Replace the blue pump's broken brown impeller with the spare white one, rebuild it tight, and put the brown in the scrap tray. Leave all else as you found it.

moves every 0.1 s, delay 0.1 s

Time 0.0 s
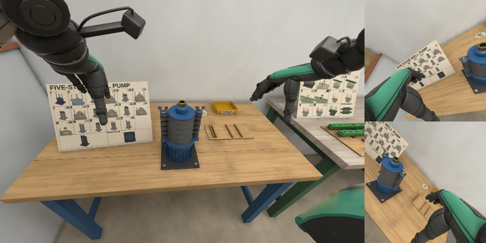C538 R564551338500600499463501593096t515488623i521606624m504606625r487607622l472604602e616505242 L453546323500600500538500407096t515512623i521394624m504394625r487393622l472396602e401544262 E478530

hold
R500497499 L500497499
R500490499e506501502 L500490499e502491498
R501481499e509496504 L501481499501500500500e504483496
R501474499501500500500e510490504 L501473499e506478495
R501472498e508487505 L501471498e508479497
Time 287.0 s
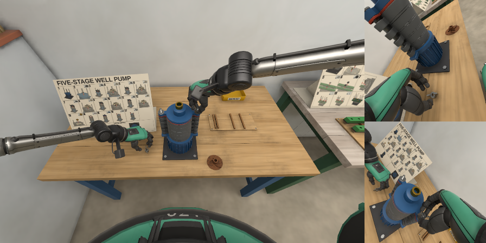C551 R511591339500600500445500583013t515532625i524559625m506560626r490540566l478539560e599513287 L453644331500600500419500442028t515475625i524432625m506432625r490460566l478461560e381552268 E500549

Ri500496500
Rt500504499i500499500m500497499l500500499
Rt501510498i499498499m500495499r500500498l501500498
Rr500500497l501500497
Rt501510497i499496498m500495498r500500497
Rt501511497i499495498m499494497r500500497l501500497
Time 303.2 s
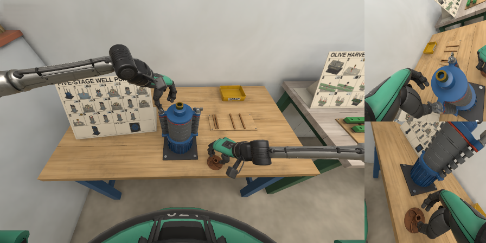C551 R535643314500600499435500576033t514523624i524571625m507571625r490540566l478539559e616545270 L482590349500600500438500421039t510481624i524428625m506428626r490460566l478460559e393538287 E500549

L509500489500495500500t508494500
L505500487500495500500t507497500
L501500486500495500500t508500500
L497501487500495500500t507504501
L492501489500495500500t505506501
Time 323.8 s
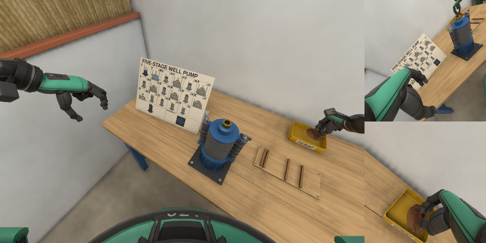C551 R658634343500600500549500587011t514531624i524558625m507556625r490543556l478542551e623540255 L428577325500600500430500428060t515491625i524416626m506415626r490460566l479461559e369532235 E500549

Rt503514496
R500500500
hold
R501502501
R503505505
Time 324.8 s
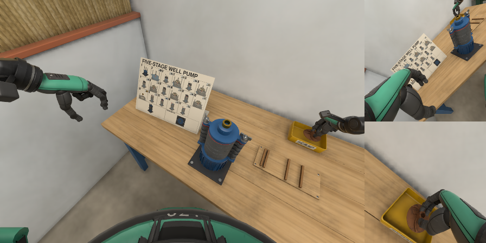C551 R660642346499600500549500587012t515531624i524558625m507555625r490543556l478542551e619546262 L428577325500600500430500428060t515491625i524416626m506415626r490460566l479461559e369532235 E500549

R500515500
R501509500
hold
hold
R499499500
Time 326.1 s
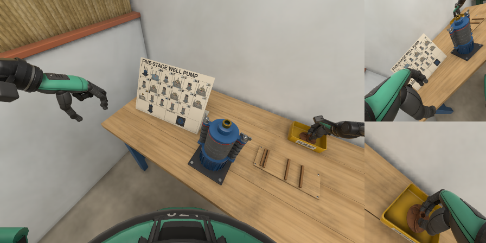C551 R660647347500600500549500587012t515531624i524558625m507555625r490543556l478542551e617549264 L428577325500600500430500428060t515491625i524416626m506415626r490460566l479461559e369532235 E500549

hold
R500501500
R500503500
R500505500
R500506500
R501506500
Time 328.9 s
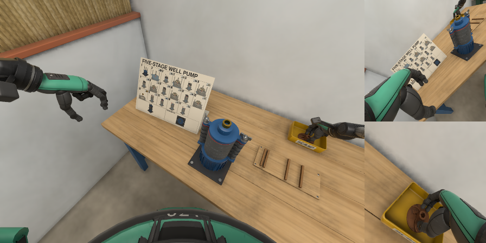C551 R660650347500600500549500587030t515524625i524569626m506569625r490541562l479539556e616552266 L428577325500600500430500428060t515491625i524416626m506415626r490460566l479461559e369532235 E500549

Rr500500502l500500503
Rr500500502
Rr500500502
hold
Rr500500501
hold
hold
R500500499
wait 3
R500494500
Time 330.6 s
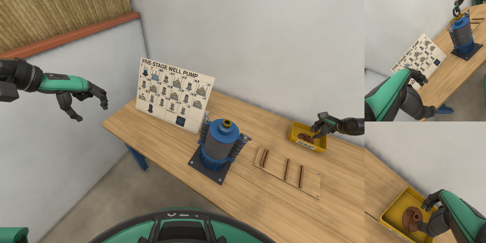C551 R660640346500600500549500587032t515523625i523570626m506571625r490541565l478539559e620546261 L428577325500600500430500428060t515491625i524416626m506415626r490460566l479461559e369532235 E500549

R505453469t500487500i500512500m500512500
R506452462
R506453459
R506456462
R505466471e499498462
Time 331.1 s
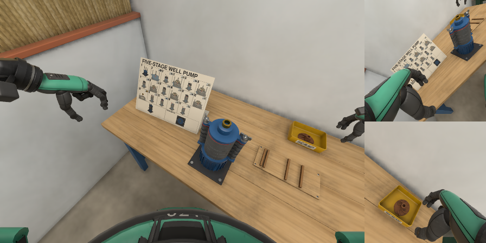C551 R663616329501600501550499587060t515509625i523584626m506584625r490541565l478539559e626536236 L428577325500600500430500428060t515491625i524416626m506415626r490460566l479461559e369532236 E500549

R503477480e499500474
R501489490e500501487
Re500500496
hold
hold
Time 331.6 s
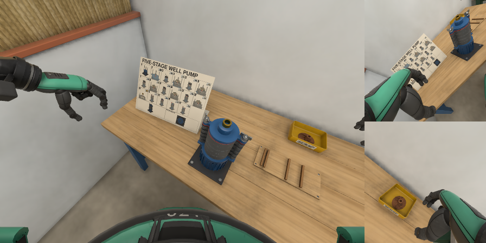C551 R664607322500600500549500587060t515509625i523584626m506584625r490541565l478539559e626534224 L428576324500600500430500428060t515491625i524416626m506415626r490460566l479461559e369532235 E500549

hold
hold
hold
hold
hold
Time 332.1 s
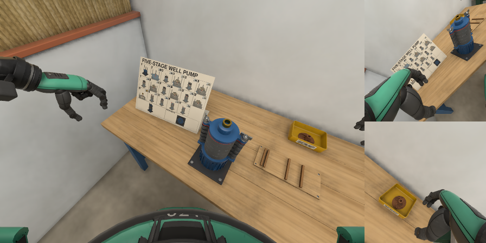C551 R664607322500600500549500587060t515509625i523584626m506584625r490541565l478539559e626535224 L428576324500600500430500428060t515491625i524416626m506415626r490460566l479461559e369532235 E500549

hold
hold
hold
hold
hold
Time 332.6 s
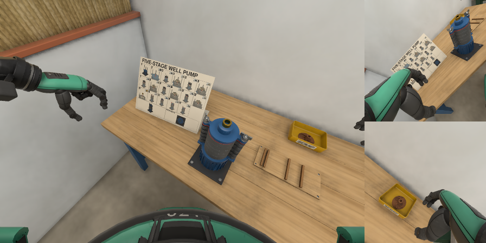C551 R664607322500600500549500587060t515509625i523584626m506584625r490541565l478539559e626535224 L428576324500600500430500428060t515491625i524416626m506415626r490460566l479461559e369532235 E500549

done
